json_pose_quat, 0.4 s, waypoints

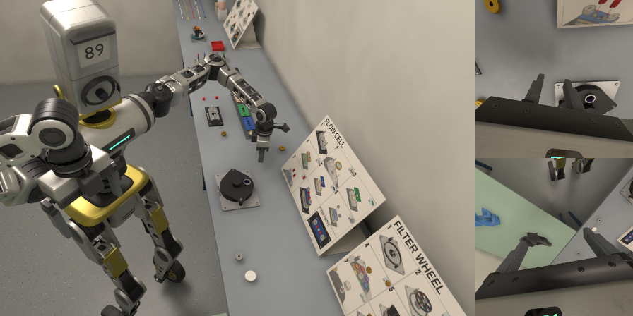R 327 -236 1313, 0 0 -100, 0 100 0, 110. L 333 463 934, -1 0 -100, 49 -87 0, 38. Base. Camera 769 -427 1833, -38 62 -68, 84 55 3
{"right": {"position": [0.327, -0.236, 1.313], "rotation": [0.000, 0.000, -1.000, -0.001], "gripper": 0.110}, "left": {"position": [0.333, 0.463, 0.934], "rotation": [0.001, 0.968, 0.251, -0.005], "gripper": 0.038}, "base": [0.000, 0.000, 0.000]}

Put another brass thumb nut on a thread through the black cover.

{"left": {"position": [0.349, 0.605, 0.934], "rotation": [-0.001, 0.879, 0.477, -0.002]}}
